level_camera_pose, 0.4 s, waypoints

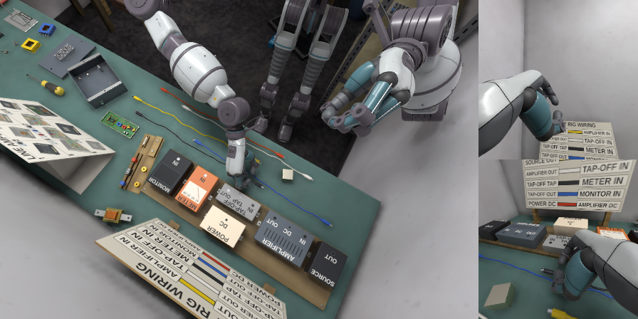R 64 817 213, 48 83 -28, -49 -1 -87, 5, tips 24 40 133, 26 76 135, 8 54 93. L 154 340 179, -71 52 -47, 3 70 72, 5, tips 24 -40 133, 27 -77 135, 8 -54 93. Base. Camera 1650, 2 94 33, 100 -3 0
R516704303548583472451499413005t500500500i500500500m500500500 L539585295429552453503570572005t500500500i500500500m500500500 B500500500

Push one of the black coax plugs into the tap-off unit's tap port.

R521711300548583471450499414005i500501500 Lt500501500m501500500
